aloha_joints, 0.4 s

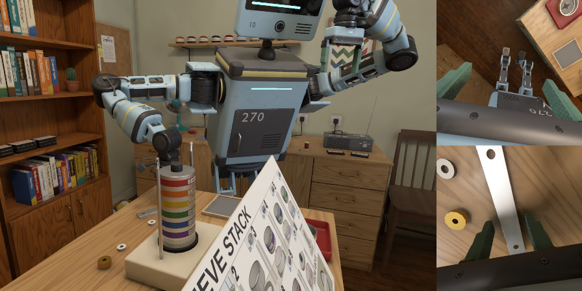R joints 101 95 -114 135 -116 66 -65, 257 -409 22, 0 -1 -100, -94 -35 0, 48. L joints 137 32 -66 109 126 -115 90, 340 136 456, 0 0 -100, 0 -100 0, 110. Torso joints 445. Base. Camera 1064 -498 421, -92 29 -25, 30 95 2
[2.387, 0.562, -1.146, 1.907, 2.191, -2.013, 1.572, 1.00, 1.759, 1.659, -1.987, 2.364, -2.028, 1.146, -1.127, 0.44, 0.445, 0.000, 0.000, 0.000]

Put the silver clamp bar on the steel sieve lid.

[2.387, 0.562, -1.146, 1.907, 2.191, -2.013, 1.571, 1.00, 1.744, 1.645, -1.998, 2.352, -2.046, 1.125, -1.116, 0.44, 0.445, 0.000, 0.000, 0.000]
